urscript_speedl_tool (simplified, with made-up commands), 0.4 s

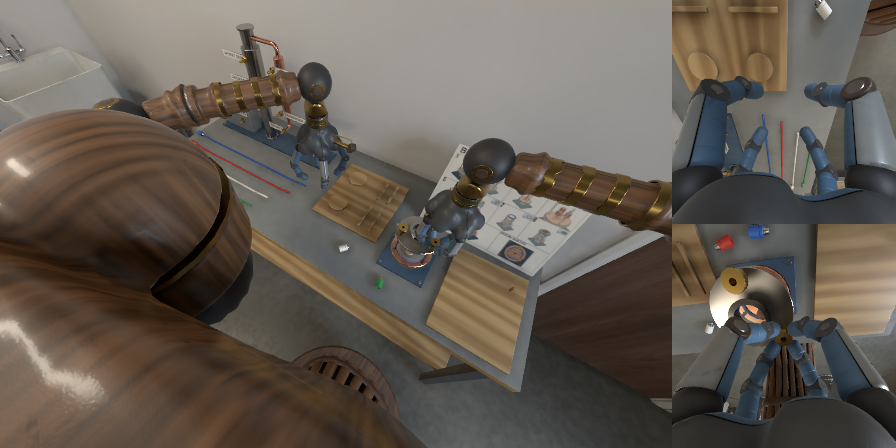R 277 585 346, 0 100 0, 9 0 -100, 23, tips 0 -21 179, 21 0 179, 0 21 179, -21 1 179. L -50 564 594, 0 100 0, 21 0 -98, 84, tips 0 52 179, 52 0 179, 0 -52 179, -52 0 179. Camera 1612, 0 82 57, 100 0 0

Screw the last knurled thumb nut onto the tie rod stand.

right: speedl(in_tool([0.001, 0.000, 0.000, 0.00, 0.00, 1.82]), a=5)
right: rq_move(246)
right: set_thumb([0.000, 0.004, -0.002])
right: set_index([-0.006, 0.001, -0.005])
right: set_middle([0.001, -0.007, -0.004])
right: set_ring([0.007, -0.001, -0.004])
left: speedl(in_tool([0.000, 0.000, 0.000, 0.00, 0.00, 0.00]), a=5)
left: rq_move(145)
left: set_thumb([0.000, 0.000, 0.000])
left: set_index([0.000, 0.000, 0.000])
left: set_middle([0.000, 0.000, 0.000])
left: set_ring([0.000, 0.000, 0.000])
